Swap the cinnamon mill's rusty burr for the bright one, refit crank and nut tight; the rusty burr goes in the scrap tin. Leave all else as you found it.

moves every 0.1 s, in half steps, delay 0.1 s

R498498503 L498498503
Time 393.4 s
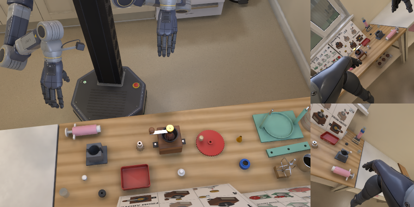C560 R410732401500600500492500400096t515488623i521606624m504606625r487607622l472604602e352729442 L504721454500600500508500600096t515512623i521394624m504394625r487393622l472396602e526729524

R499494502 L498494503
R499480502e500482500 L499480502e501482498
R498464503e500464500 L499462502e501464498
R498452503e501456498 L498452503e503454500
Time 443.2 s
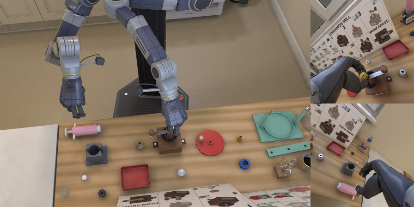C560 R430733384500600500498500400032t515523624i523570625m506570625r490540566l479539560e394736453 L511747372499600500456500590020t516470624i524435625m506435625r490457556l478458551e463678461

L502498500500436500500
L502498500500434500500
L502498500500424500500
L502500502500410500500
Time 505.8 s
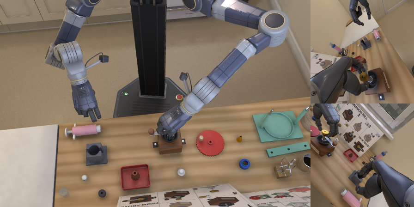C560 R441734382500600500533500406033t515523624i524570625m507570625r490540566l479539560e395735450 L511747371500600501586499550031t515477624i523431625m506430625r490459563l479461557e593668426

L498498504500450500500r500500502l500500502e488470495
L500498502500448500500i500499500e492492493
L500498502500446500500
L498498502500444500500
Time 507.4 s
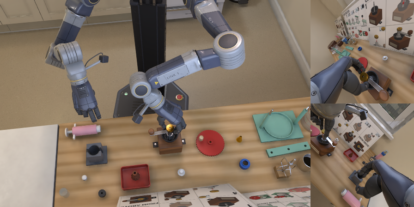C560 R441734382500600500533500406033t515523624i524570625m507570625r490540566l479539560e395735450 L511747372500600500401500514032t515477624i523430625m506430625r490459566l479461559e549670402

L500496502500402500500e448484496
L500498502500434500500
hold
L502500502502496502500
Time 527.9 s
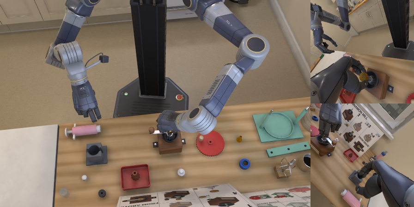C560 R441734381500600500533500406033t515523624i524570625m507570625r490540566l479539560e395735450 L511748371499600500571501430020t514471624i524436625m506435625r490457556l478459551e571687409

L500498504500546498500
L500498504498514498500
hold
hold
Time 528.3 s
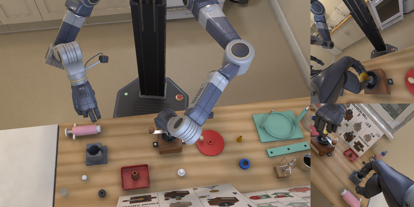C560 R441734382500600500533500406033t515523624i524570625m507570625r490540566l479539560e395735450 L511748371499600500547501412020t515472624i524437625m506436624r490457556l478459551e565687406

L500498504500500500500
hold
hold
hold
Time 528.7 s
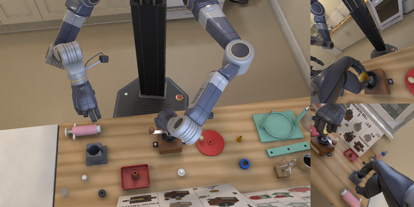C560 R441734382500600500533500406033t515523624i524570625m507570625r490540566l479539560e395735450 L511748371498600501547501412020t515472624i524437625m506436624r490457556l478459551e565687406

hold
Le496510500
L500498504498500496500e494518500
Lt501486496i499505498m500504498e492524499
Lt501494498i500502499m500502499
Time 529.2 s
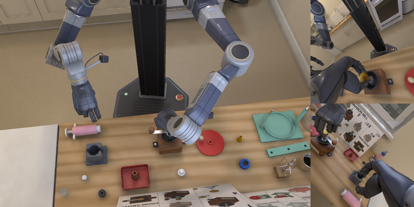C560 R441734382500600500533500406033t515523624i524570625m507570625r490540566l479539560e395735450 L511748371499600501546501411020t515472624i524437625m506436624r490457556l478459551e565691406

Lt500501500i500499500m500499500
Lt500501500i500498500m500498500
L502500502498496498500t500502500i500496500m500497500
L502500500498464498500t500502500i500496500m500496500e529498512
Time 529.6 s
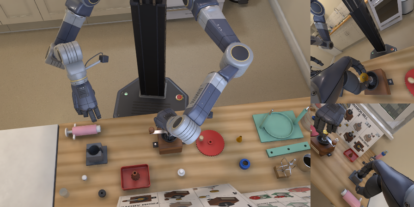C560 R441734382500600500533500406033t515523624i524570625m507570625r490540566l479539560e395735450 L511748372500600500547500412025t515475624i524435625m506434624r490457556l478459551e565691407

L502500500500424500500t500502500
L502500502500404500500i500498500r500500501l500500501
L502498502500398500500i500498500m500499500r500501502l500500503
L502496500498396500500m500499501r500502506l500501503
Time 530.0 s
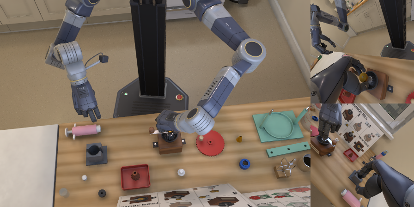C560 R441734382500600500533500406033t515523624i524570625m507570625r490540566l479539560e395735450 L511748372501600501591500459030t515477624i524431625m506431624r490458557l478459552e581695416

L500498502498398500500m500499501r500501504l501502505e569500562
L500498502498404502500l500501503
L500498502498412502500m500499500r500500502l500500503
L500498502500420500500l500500502e528464524
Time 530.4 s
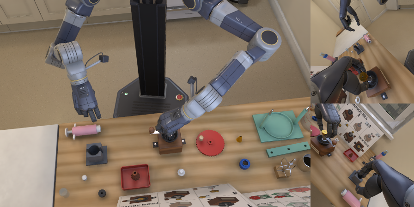C560 R441734382500600500533500406033t515523624i524570625m507570625r490540566l479539560e395735450 L511748372500600500595500531032t515477624i524430625m506430625r490459562l478460557e594693428

L498498502500430500500r500500502
L498498502498434500500r500500502l501500501e506446498
L500498502500436500500r500500502l501500501
L500498504500434502500
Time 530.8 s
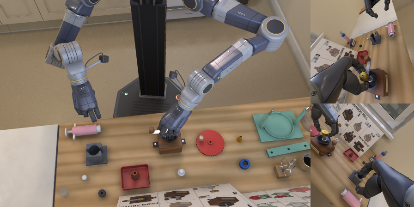C560 R441734382500600500533500406033t515523624i524570625m507570625r490540566l479539560e395735450 L511748371501600501567499574032t515477624i524430625m506430625r490459564l479460558e596683429

L498500504500430500500r500501501l500501501e484504479
L498500502500426500500r500501501
L500498500500414500500
L500498500500402500500e434524441
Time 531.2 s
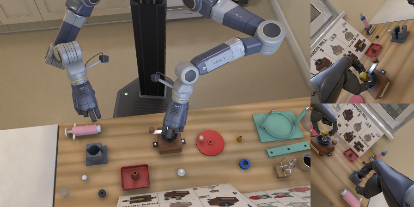C560 R441734382500600500533500406033t515523624i524570625m507570625r490540566l479539560e395735449 L511748372500600501515499599032t515477624i524430625m506430625r490460566l478461559e590687423

L498498500500398498500
L498500500500398498500
L500502504500396498500e406528446
L502502504502396498500e404486448
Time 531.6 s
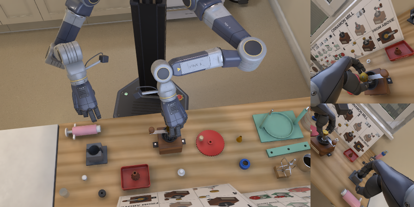C560 R441734382500600500533500406033t515523624i524570625m507570625r490540566l479539560e395735450 L511748371499600500441500581032t515477624i524430625m506430625r490460566l478461559e572693410

L500500504502398498500e413452455
L500498504502398498500e415436463
L500498504502398498500e424438474
Re498498500 L500496502502398498500e431444485
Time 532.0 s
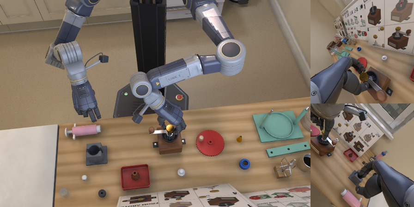C560 R441734382500600500533500406033t515523624i524570625m507570625r490540566l479539560e395735450 L511748372500600500401500516032t515477624i524430625m506429625r490460566l478461559e554681402

L502498502502398500500e440448491
L500498502500412500500e450458496
L500496502500452500500
L500496502500486502500
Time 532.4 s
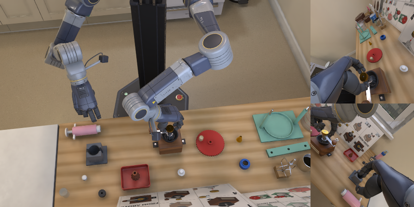C560 R441735382500600500533500406033t515523624i524570625m507570625r490540566l479539560e395735450 L511748371501600500410501457032t515477624i524430625m506430625r490460566l478461559e544672401

hold
hold
L502500502t500494500i500504500m500506500e494496500
Lt500488500i500510500m500512500e494488502
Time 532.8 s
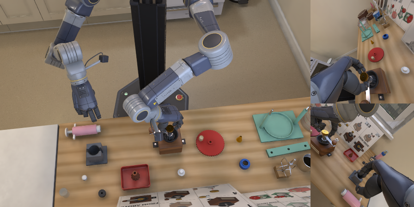C560 R441734382500600500533500406033t515523624i524570625m507570625r490540566l479539560e395735450 L511748372500600500410500456030t515476624i524431625m506431625r490460566l478461559e544672401

Li500511500
L502498502500506500500t501497499i500498500m500499499e494486502
L502500502500542500500t501491497i499500499m500501497r500499498l501499498e498474504
L502500502500582500500t502484494i498503498m500504496r500500497
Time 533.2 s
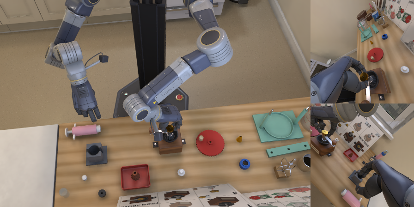C560 R441735382500600500533500406033t515523624i524570625m507570625r490540566l479539560e395735450 L511748371500600500402500478022t516472624i524434625m506435625r490459565l479461558e544668402

L504498502500598500500t501485495i499506498m500506497r500500497l501500497
L504498502498600500500t500484495i499509498m500509498r500500497l500500498
L504496502498602500500r500500497l500500498
L502496500500602500500i499508498m500508498r500500497l500500498e553466520
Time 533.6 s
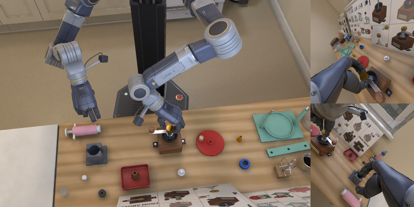C560 R441734382500600500533500406033t515523624i524570625m507570625r490540566l479539560e395735450 L511748372500600500411500545020t516471624i524435625m506436625r490460561l479460556e552661404

L502498500500600500500r500500497l501499498
L500498502500600500500
L500498502500600502500t499483495r500499497l500499498
L500498502500600502500e599512546
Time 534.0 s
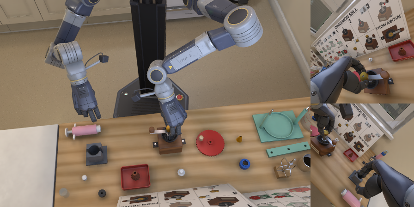C560 R441734382500600500533500406033t515523624i524570625m507570625r490540566l479539560e395735450 L511748372500600501468499595020t515471624i524435625m507436625r490459558l479459553e568655411

L500498502500594502500e602536550
L500498504500590502500r499499499l500499498e594542554
L500498504500580502500e569536545
L498498504500566502500e540520531
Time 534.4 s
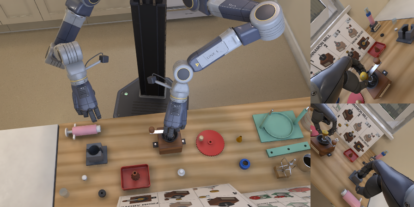C560 R442734382500600500533500406033t515523624i524570625m507570625r490540566l479539560e395735450 L511748372501600500535499594020t515470624i524434625m507436625r490458556l478458551e587662422

L498498504500558502500t501485496r500498499e526516522
L498498504500556502500e517510515
L498498504502554502500
L498498502502550500500e517544507
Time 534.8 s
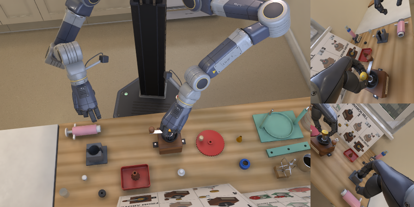C560 R441734382500600500533500406033t515523624i524570625m507570625r490540566l479539560e395735450 L511748371500600500571500570020t514470624i524434625m507435625r490457556l478458551e592664426

L498498504500550500500
L498498504500554500500t501488496i499507498m499506497
L498498504500566500500t501490497i499506498
L500498504500576500500t500489497i499507498
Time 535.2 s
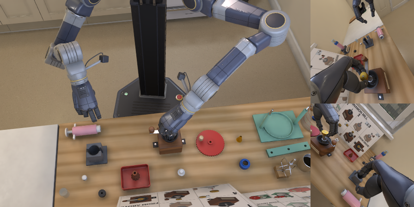C560 R442734382500600500533500406033t515523624i524570625m507570625r490540566l479539560e395735449 L511748371501600500594499534020t516471624i524435625m506436625r490457556l478458551e594680427

L500498504500584500500t499488497m500506498e465550465
L500500504500594500500
L500500504500602500500e427520438
L500498504500604500500t498487496i499507498
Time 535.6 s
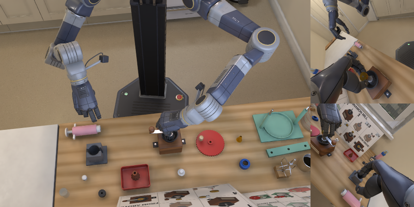C560 R441734382500600500533500406033t515523624i524570625m507570625r490540566l479539560e395735450 L511748371500600500594500465020t516470624i524435625m505436625r490457556l478458551e584689417

L500500504500602498500t498485495i499508498m501507497e407494439
L500500506500602498500t496485495
L500498506500576498500m501506498e425486462
L502498504500534498500t494484495i499507498
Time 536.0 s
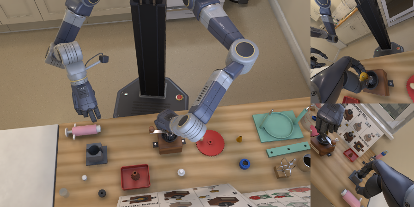C560 R441735382500600500533500406033t515523624i524570625m507570625r490540566l479539560e395735450 L511748372500600501550501413019t519471624i524437625m506437625r490457556l478458551e566687406

hold
hold
Lt493485495i499504499
Lt496493498i500502499m500503499
Lt500501500i500499500m500501500
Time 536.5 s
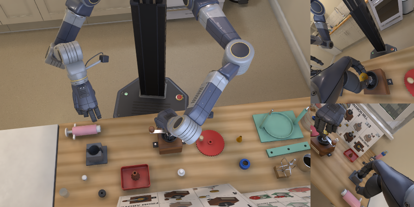C560 R441734382500600500533500406033t515523624i524570625m507570625r490540566l479539560e395735450 L511748372500600501547501412020t519471624i523437625m506436625r490457556l478458551e565687406

Lt500502500i500499500m500498500
Lt499503500i500497500m500497500
Lt499503500i500496500m500496500
L500496502500498500500t498507500i500492500m500492500r500502502l500501502
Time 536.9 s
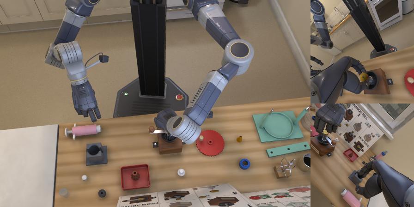C560 R441734382500600500533500406033t515523624i524570625m507570625r490540566l479539560e395735450 L511748371500600500547500412026t519475624i524434625m506433625r490457556l478458551e565687406

L502484504500488500500t497506500m500493500r500501504l500501503
L502474504500474500500i500495501r500502507l501502506
L502472502500456500500l500501504
L502476502500442500500t499501500r500500504l500500502e552492526
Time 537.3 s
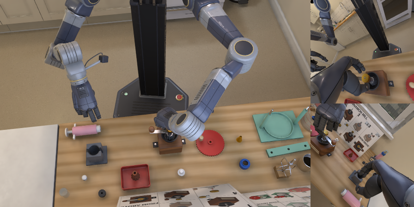C560 R441734382500600500533500406033t515523624i524570625m507570625r490540566l479539560e395735450 L511743372500600500563500423039t516480624i524426625m506426625r490459562l478460556e570686408

L502478502500436500500r500500502l500500502e558492533
L502478502500436500500t499500500r500500502e555492534
L500478502498436500500e553488536
L500478502500436500500r500500501l501500501e549486538
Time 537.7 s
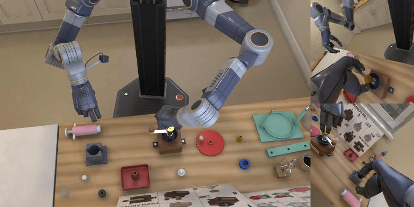C560 R441734382500600500533500406033t515523624i524570625m507570625r490540566l479539560e395736449 L511739371501600500593499462040t515481624i524426626m506426625r490459565l478460558e583683416

L502478502500438502500r500501501l501500501e545482538
L502478502500438502500
L506480504500436500500l500501501
L510478505500436500500e533456539
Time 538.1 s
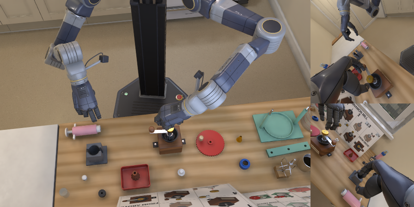C560 R441734382500600500533500406033t515523624i524570625m507570625r490540566l479539560e395736449 L512734372500600500599500510040t515481624i524426626m506426625r490460566l479461559e593678425

L514482505500436500500l500500501e525444536
L520482504500440500500
L538480505500452500500e525468542
L556476508500466500500e532490551
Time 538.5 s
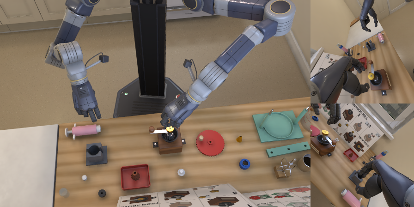C560 R441734382500600500533500406033t515523624i524570625m507570625r490540566l479539560e395735450 L517730372500600500586499551040t515481624i524426626m506426625r490460566l479461560e598667434

L577476510500482500500e536504559
L589480511500494500500e535512563
L577486510e526516550
L556490506e516514531
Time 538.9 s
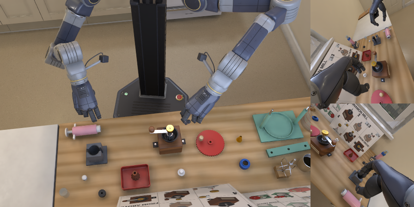C560 R442734382500600500533500406033t515523624i524570625m507570625r490540566l479539560e395735450 L535726374500600500581500559039t515481624i524426626m506426625r490460566l479461560e606669447

L528494504e507506515
L506498502
hold
hold
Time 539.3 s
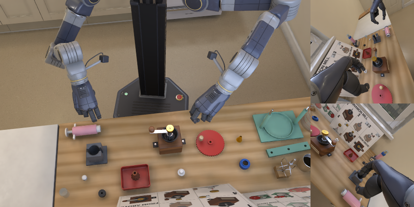C560 R441734382500600500533500406033t515523624i524570625m507570625r490540566l479539560e395735450 L538725374500600500581500558039t515481624i524426626m506426625r490460566l479461560e607670450

hold
hold
hold
L498498504
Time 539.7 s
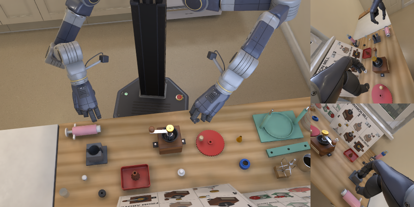C560 R442734382500600500533500406033t515523624i524570625m507570625r490540566l479539560e395735450 L538725374500600500581500558039t515481624i524426626m506426625r490460566l479461560e607670449

hold
hold
hold
hold
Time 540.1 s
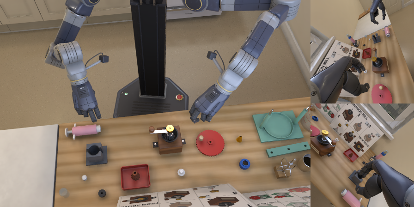C560 R441734382500600500533500406033t515523624i524570625m507570625r490540566l479539560e395735450 L538725374500600500581500558039t515481624i524426626m506426625r490460566l479461560e607669450

done
